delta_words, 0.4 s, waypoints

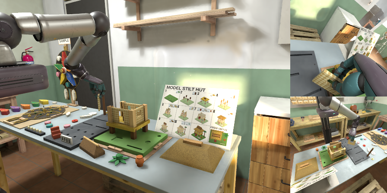R -284 260 1145, 6 100 1, 98 -6 19, 4, tips 15 36 124, 23 55 125, 6 55 125, -10 42 56, -22 41 51. Base. Camera 455, -1 23 97, 100 4 0

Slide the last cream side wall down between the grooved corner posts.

R right 74 up 56 near 48 cw 29 close 4t501512497i499495498m500495498r500500501l500500500 B500500500
